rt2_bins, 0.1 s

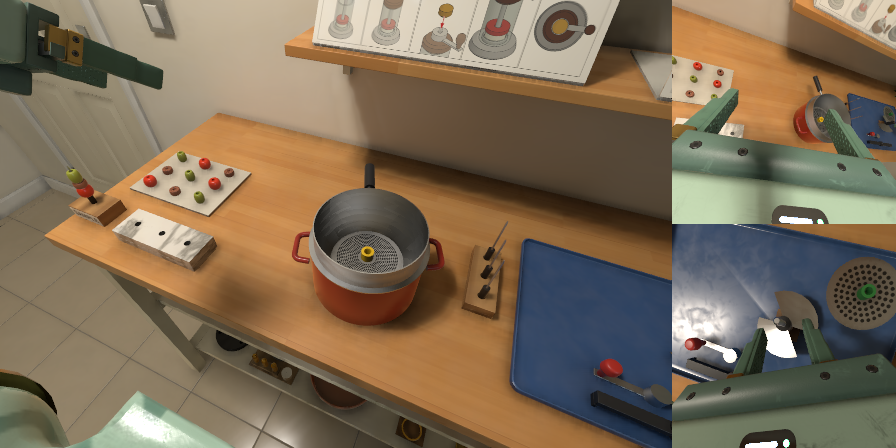R 506 -429 971, 44 22 -87, 45 -90 0, 46. L 371 403 1245, 77 -22 -60, -11 -97 21, 110. Base. Camera 133 32 1392, 63 27 -73, 40 -92 0

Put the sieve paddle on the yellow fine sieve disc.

0 130 129 123 128 128 128 181 128 128 128 128 128 128 0 128 128 128
